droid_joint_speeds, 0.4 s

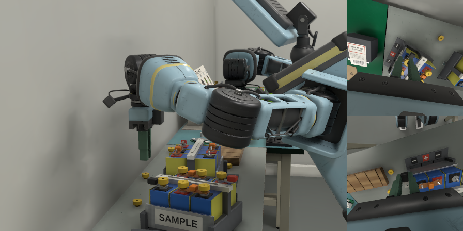R joints 135 35 -91 129 -77 88 -94, 365 -109 158, -1 0 -100, -15 99 0, 17. L joints 138 73 -89 109 99 -103 48, 456 404 203, 0 0 -100, 18 -98 0, 16. Torso joints 330. Base. Camera -34 1432 511, 37 -91 -18, -93 -37 -2

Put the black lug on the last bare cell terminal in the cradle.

[0.11, -0.30, -0.03, -0.23, 0.10, -0.04, 0.77, 1.00, 0.00, 0.00, 0.00, 0.00, 0.00, 0.00, 0.00, 0.86, 0.000, 0.000, 0.000, 0.000]
